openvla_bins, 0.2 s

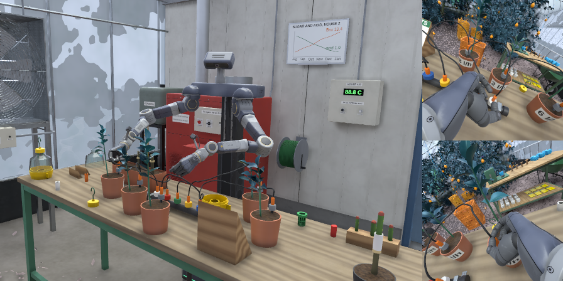R -483 114 1811, 43 63 -65, -86 7 -50, 0, tips 18 38 106, 19 53 109, 7 43 68, -10 40 60, -21 40 54. L -204 150 1720, -84 49 22, 16 -17 97, 13, tips 17 -27 106, 17 -67 108, 7 -44 75, -10 -40 66, -21 -39 60. Base. Camera 624, 3 -98 -18

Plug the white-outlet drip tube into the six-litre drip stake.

128 130 129 128 128 128 0 128 128 128 128 128 128 128 128 127 128 128 127 128 128 127 128 128 128 128 128 128 37 128 128 128 128 128 128 128 128 128 128 128 128 128 128 128 128 128 128
